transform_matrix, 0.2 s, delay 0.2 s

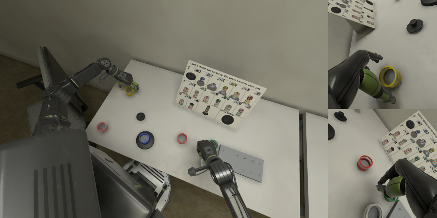R 375 -187 105, 5 5 -100, 73 68 8, 0, tips 15 39 124, 17 50 125, 7 44 64, -10 41 57, -21 40 52. L 468 395 53, 1 0 -100, -41 91 0, 96, tips 15 12 123, 24 -106 124, 6 -106 125, -10 -40 66, -21 -39 60. Base. Camera 161 -123 877, 35 26 -90, 59 -81 0
right matrix: -0.685 0.726 0.055 0.375 0.728 0.683 0.053 -0.187 0.001 0.076 -0.997 0.105; gripper: 0.000; thumb: 0.015 0.039 0.124; index: 0.017 0.050 0.125; middle: 0.007 0.044 0.064; ring: -0.010 0.041 0.057; little: -0.021 0.040 0.052
left matrix: -0.911 -0.411 0.009 0.468 -0.411 0.911 0.001 0.395 -0.008 -0.003 -1.000 0.053; gripper: 0.096; thumb: 0.015 0.012 0.123; index: 0.024 -0.106 0.124; middle: 0.006 -0.106 0.125; ring: -0.010 -0.040 0.066; little: -0.021 -0.039 0.060
base: 0.000 0.000 0.000

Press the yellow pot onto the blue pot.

right matrix: -0.824 0.564 0.061 0.343 0.567 0.818 0.095 -0.091 0.004 0.113 -0.994 0.112; thumb: 0.016 0.051 0.121; index: 0.019 0.040 0.122; middle: 0.007 0.045 0.063; ring: -0.010 0.042 0.057; little: -0.021 0.041 0.051
left middle: 0.006 -0.107 0.125; ring: -0.010 -0.040 0.065
